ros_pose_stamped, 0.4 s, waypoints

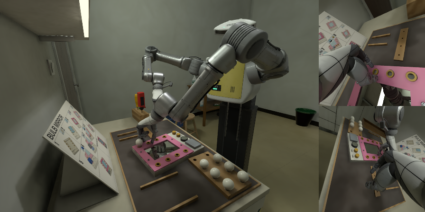R 468 -220 120, 0 0 -100, 69 72 0, 17, tips 15 27 135, 16 74 135, 7 47 80, -11 44 71. L 654 -99 53, 0 0 -100, -52 86 0, 15, tips 15 -29 134, 16 -73 136, 7 -47 80, -11 -43 71. Base. Camera 1000 444 426, -59 -75 -29, -77 63 -5
right_pose: {position: {x: 0.4675, y: -0.2200, z: 0.1199}, orientation: {x: -0.374, y: -0.927, z: -0.001, w: 0.000}}
right_gripper: {position: 0.0171}
right_thumb: {thumb_x: 0.0147, thumb_y: 0.0270, thumb_z: 0.1346}
right_index: {index_x: 0.0164, index_y: 0.0736, index_z: 0.1354}
right_middle: {middle_x: 0.0067, middle_y: 0.0469, middle_z: 0.0798}
right_ring: {ring_x: -0.0108, ring_y: 0.0436, ring_z: 0.0710}
left_pose: {position: {x: 0.6535, y: -0.0987, z: 0.0533}, orientation: {x: 0.269, y: -0.963, z: 0.001, w: 0.001}}
left_gripper: {position: 0.0148}
left_thumb: {thumb_x: 0.0150, thumb_y: -0.0288, thumb_z: 0.1339}
left_index: {index_x: 0.0164, index_y: -0.0732, index_z: 0.1360}
left_middle: {middle_x: 0.0069, middle_y: -0.0466, middle_z: 0.0799}
left_ring: {ring_x: -0.0108, ring_y: -0.0433, ring_z: 0.0715}
base: {forward: 0.0000, left: 0.0000, turn_left: 0.000}

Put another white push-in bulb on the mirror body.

right_pose: {position: {x: 0.4677, y: -0.2200, z: 0.1199}, orientation: {x: -0.374, y: -0.927, z: 0.000, w: 0.000}}
right_gripper: {position: 0.0174}
right_thumb: {thumb_x: 0.0145, thumb_y: 0.0269, thumb_z: 0.1346}
right_index: {index_x: 0.0162, index_y: 0.0739, index_z: 0.1354}
right_middle: {middle_x: 0.0066, middle_y: 0.0469, middle_z: 0.0798}
right_ring: {ring_x: -0.0108, ring_y: 0.0436, ring_z: 0.0711}
left_pose: {position: {x: 0.6536, y: -0.0988, z: 0.0563}, orientation: {x: 0.269, y: -0.963, z: 0.001, w: 0.001}}
left_gripper: {position: 0.0228}
left_thumb: {thumb_x: 0.0145, thumb_y: -0.0237, thumb_z: 0.1341}
left_index: {index_x: 0.0166, index_y: -0.0789, index_z: 0.1358}
left_middle: {middle_x: 0.0072, middle_y: -0.0461, middle_z: 0.0795}
left_ring: {ring_x: -0.0108, ring_y: -0.0433, ring_z: 0.0716}
